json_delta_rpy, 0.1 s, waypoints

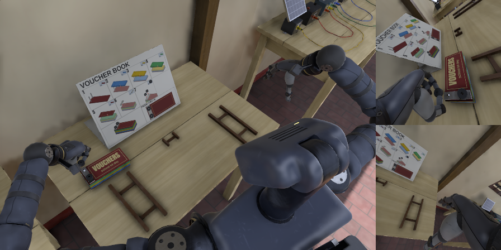R 400 -350 312, 0 0 -100, 100 0 0, 96, tips 15 -12 123, 21 106 124, 4 106 125, -13 107 122, -28 104 102. L 540 341 64, 1 1 -100, -62 79 0, 9, tips 17 -30 107, 18 -63 108, 6 -45 63, -10 -42 56, -22 -42 51. Base. Camera -34 313 928, 52 -37 -77, -47 -88 10

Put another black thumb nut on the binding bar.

{"right": {"position": {"x": 0.0, "y": 0.2, "z": -0.3}}, "left": {"position": {"x": -4.3, "y": -2.5, "z": -3.1}, "rotation": {"roll": -0.3, "pitch": 0.2, "yaw": -1.1}, "grip": 0.00, "thumb": {"thumb_x": -0.1, "thumb_y": -2.3, "thumb_z": -1.5}, "index": {"index_x": 1.1, "index_y": 6.1, "index_z": -2.7}, "middle": {"middle_x": 0.0, "middle_y": 0.0, "middle_z": -0.1}, "ring": {"ring_x": 0.4, "ring_y": 1.3, "ring_z": 1.3}, "little": {"little_x": 0.4, "little_y": 0.0, "little_z": -0.1}}, "base": {"forward": 0.1, "left": 0.0, "turn_left": 0.0}}
